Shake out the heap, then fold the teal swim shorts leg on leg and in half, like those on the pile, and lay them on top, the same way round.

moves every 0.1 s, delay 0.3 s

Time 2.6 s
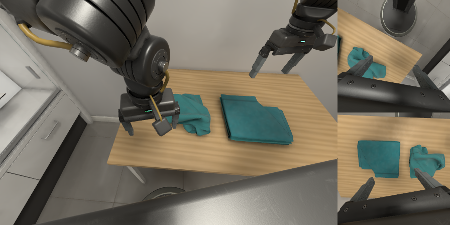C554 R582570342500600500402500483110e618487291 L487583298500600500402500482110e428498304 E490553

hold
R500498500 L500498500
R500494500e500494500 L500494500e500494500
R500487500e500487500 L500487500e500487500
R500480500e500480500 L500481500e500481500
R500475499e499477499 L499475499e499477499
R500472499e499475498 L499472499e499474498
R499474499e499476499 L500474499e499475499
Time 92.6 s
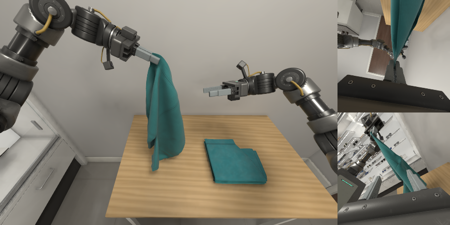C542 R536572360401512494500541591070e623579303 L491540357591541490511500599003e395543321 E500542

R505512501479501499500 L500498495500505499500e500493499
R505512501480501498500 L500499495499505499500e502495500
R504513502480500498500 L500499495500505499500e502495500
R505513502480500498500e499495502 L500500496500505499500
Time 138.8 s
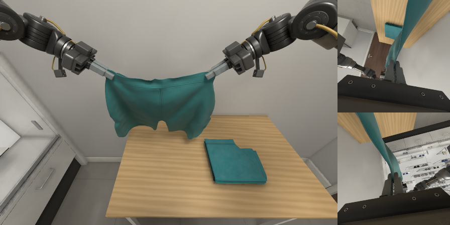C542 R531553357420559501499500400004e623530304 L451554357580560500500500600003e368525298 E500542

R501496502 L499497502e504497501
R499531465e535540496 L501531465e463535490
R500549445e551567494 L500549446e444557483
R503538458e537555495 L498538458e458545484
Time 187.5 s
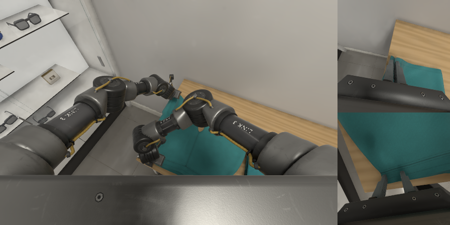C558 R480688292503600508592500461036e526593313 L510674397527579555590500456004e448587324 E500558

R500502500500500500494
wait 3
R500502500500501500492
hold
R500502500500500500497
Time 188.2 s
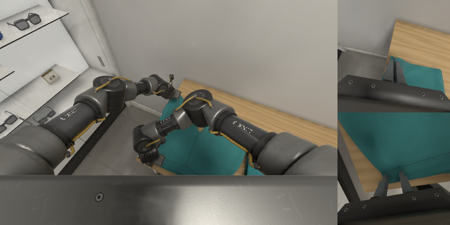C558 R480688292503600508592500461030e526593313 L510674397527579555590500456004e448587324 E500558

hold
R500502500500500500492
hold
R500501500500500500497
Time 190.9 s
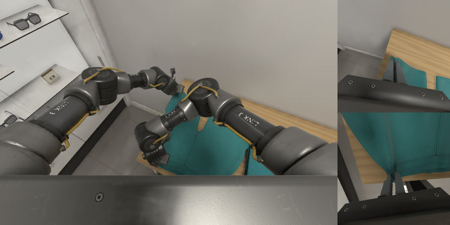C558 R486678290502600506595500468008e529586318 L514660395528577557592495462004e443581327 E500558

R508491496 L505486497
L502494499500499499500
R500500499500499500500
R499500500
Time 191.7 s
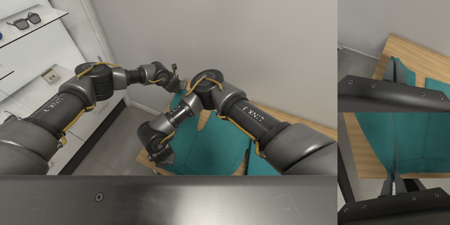C558 R492671287502600505597500476008e531580321 L517650393529574560594491466004e440577329 E500558

hold
B500500498
B498500488
B494500470
L502499499 B490500453
L504498498 B488501442
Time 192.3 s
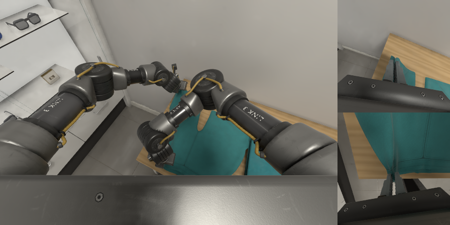C558 R492671287502600505597500476008e531580321 L517650393529574560594491466004e440578329 E500558

B488501439
R501500499500501500500 L502499499 B489501446
B492500460
B496500480
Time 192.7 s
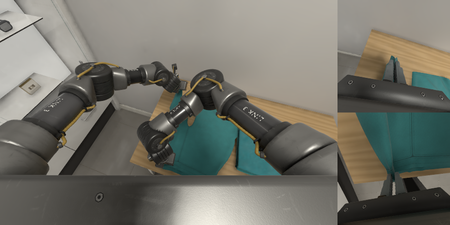C558 R492671287502600505597500476008e529580323 L517650392529574560594491466004e438578328 E500558

L496501501
R498500501500499500500
hold
hold
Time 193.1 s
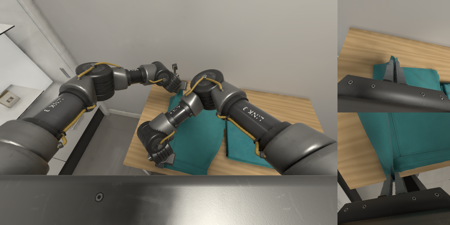C558 R491671287502600505597500475008e531580322 L517650393529574560594491466004e440577329 E500558

L501499499
hold
hold
hold
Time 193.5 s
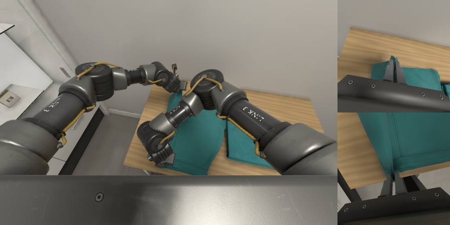C558 R492671287502600505597500476008e531580321 L517650392529574560594491466004e441578329 E500558

L500500500
hold
hold
hold
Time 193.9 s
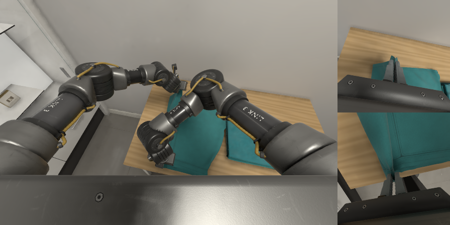C558 R492671287502600505597500476008e531580321 L517650392529574560594491466004e441578329 E500558

hold
hold
hold
hold
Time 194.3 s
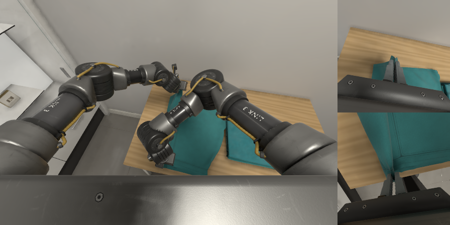C558 R492671287502600505597500476008e531580321 L517650392529574560594491466004e440578329 E500558

R504493499499495500500e500488504 L501493499499498498500
R509485497498491500500e500476508 L501486499498495496500
R512481497497488500500e504473510 L502482499498494495500
R512481496497488501500 L502483499498494495500
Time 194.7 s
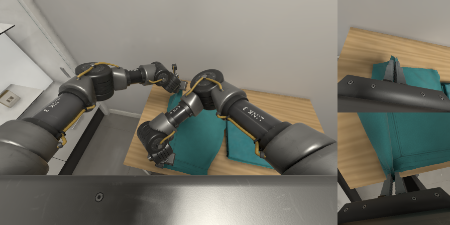C558 R492671287502600505597500476008e531580321 L517650392529574560594491466004e440578329 E500558

R511481496497489501500 L502483499498494495500
R511482496497489500500 L502484499498494495500
R507488498498493500500 L501489499498496497500
R503495499499497500500 L501495499
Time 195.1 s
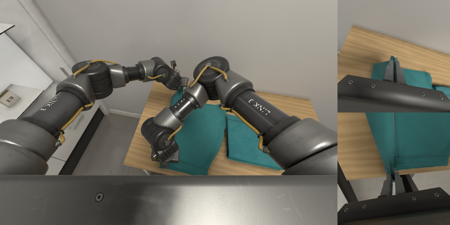C558 R496664286500600502600500491008e533571325 L518644392529574560595483474004e439576329 E500558

hold
hold
hold
hold
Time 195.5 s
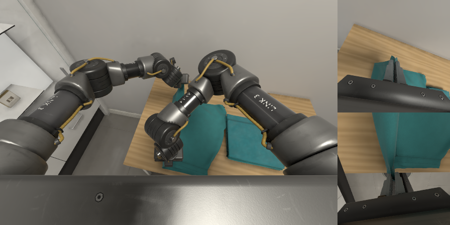C558 R498660285500600500600500500008e535568326 L518640392529575560596480479004e439575330 E500558

B500500499
B500500491
B500500475
B500500456
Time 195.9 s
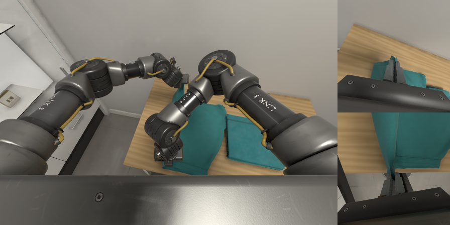C558 R498660285500600500600500500008e535568326 L518640392529575560596480479004e439575330 E500558

L504500500 B500500443
B500500437
B500500440
B500500450
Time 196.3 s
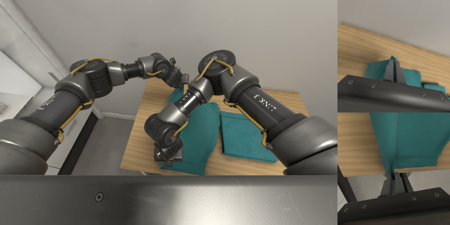C558 R499660285500600500600500499008e534568327 L518640392529575560596479479004e437575328 E500558

B500500466
B500500485
L496499500
hold
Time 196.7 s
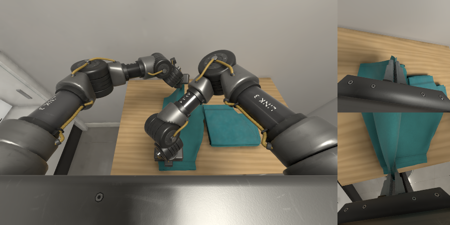C558 R498660285500600500600500499008e535568326 L518640392529575560596480479004e439575330 E500558

hold
hold
hold
hold
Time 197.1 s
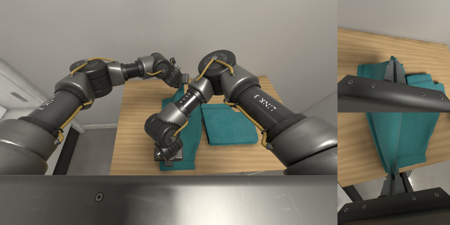C558 R498660285500600500600500499008e536568326 L518640392529575560596480479004e439575330 E500558

hold
L499500500
hold
hold
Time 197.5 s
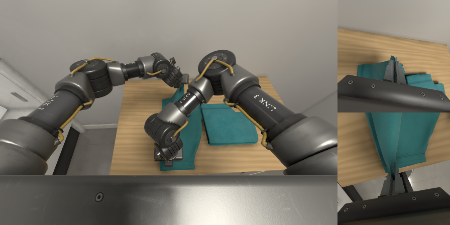C558 R498660285500600500600500499008e535568326 L518640392529575560596480479004e439575330 E500558

hold
hold
hold
R500501500500499500500 L500500500
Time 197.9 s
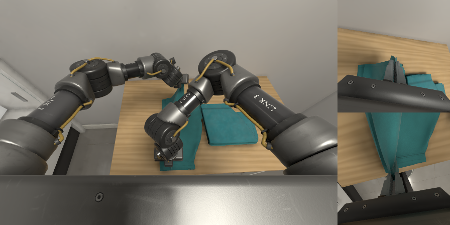C558 R498660285500600500600500499008e535568326 L518640392529575560596480479004e439575330 E500558

R500508500500494500500 L501505500
R500516500500488500500 L502510500
R501522499500484500500 L503514500
R501523499500484500500 L503514501
R501522499500484500500 L503515501
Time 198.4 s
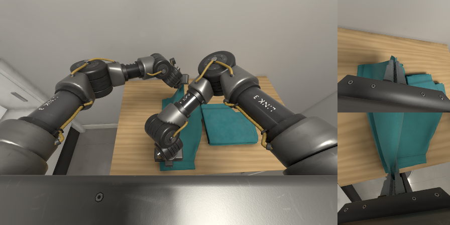C558 R498662285500600500600500504008e536568326 L518642392529575560596480479004e439575330 E500558

R501520500500485500500 L503514500
R500513500500489501500
hold
L500499500
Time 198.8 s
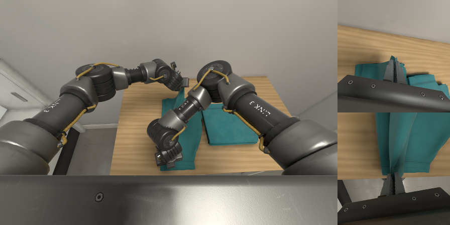C558 R499670285500600500597500523008e536575325 L519647392529575560596480479004e441578328 E500558

L500500500
hold
hold
hold
hold
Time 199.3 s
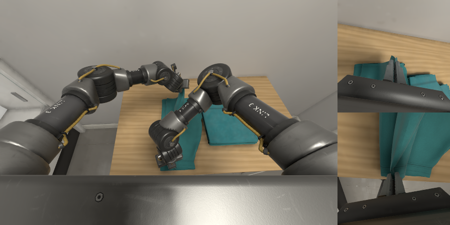C558 R499673285500600500594500533008e537577324 L520649392529575560596480479004e442580328 E500558

R500500499
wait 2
L499500500 B500500499
L498500500 B500500498
R501499499500501500500 L497500500 B500500495
R502499499 L496499500500499500500 B501500492
R503500500500501500500 L494499500 B501500490
R504500501500501500500 L492500500500498500500 B501500488
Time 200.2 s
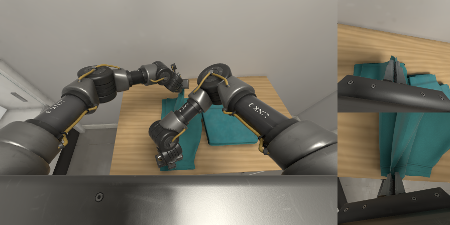C558 R499673285499600500595500533008e537577324 L519649392529575560596480479004e441580328 E500558

R503500500 L488500500500498500500 B501500485
R503500499500501500500 L485500500500498500500 B501500483
L482500500500497500500 B501500482
R502500500500501500500 L480500500500497500500 B502500481
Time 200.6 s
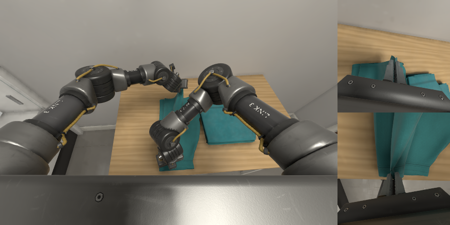C558 R500673285500600500595500531008e538577324 L517649392528575560596480481004e439580328 E500558

R502500500 L477500499500496500500 B502500479
R502500500500501500500 L475500500500496500500 B502500478
R502500500 L474500499500496500500 B502500476
R502499500500501500500 L473499499501496500500 B502500476
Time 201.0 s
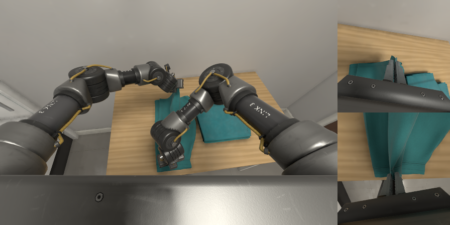C558 R500673285500600500595500530008e539577325 L511649392526575561597479484004e435580329 E500558

L471500498500495500500 B501500476
L470500497500495500500 B501500476
L469500496500495500500 B502500476
L469500496500495500500 B502500476
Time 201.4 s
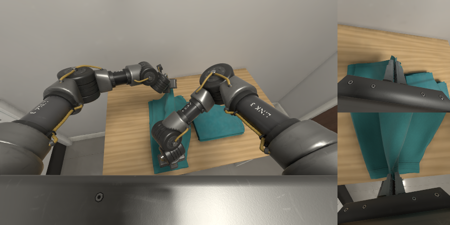C558 R501673285500600500596500529008e539577325 L500649392522575563597479490004e425580328 E500558

L469500497500495500500 B502500477
L470500496500495500500 B502500477
R499500499 L471500495500495500500 B502500479
L472500495500495500500 B501500481
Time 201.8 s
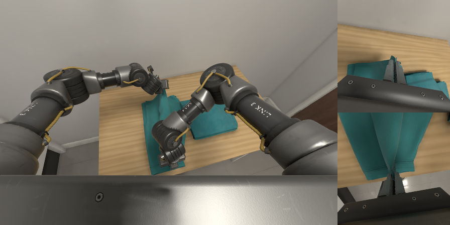C558 R501673285500600500596500529008e539577325 L488649390518575564598479497004e416581326 E500558

R498500499500499500500 L473499495500495500500 B501500482
R498500500 L475499495500496500500 B501500484
R498500500 L478500495500496500500 B501500487
R498500500500499500500 L480501495500497501500e486497496 B501500489
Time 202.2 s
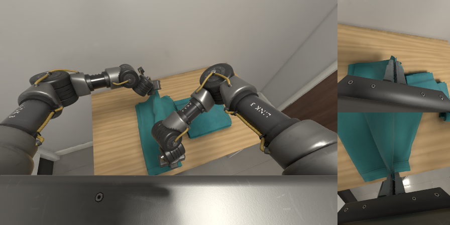C558 R501673285499600500596500529008e539577325 L476649389513575565598479504004e407581324 E500558

L482500496500497501500 B501500491
R498500500500499500500 L486499497500498500500 B501500493
R498500500500499500500 L488500497500498500500 B500500495
R497499500 L491500497500498500500
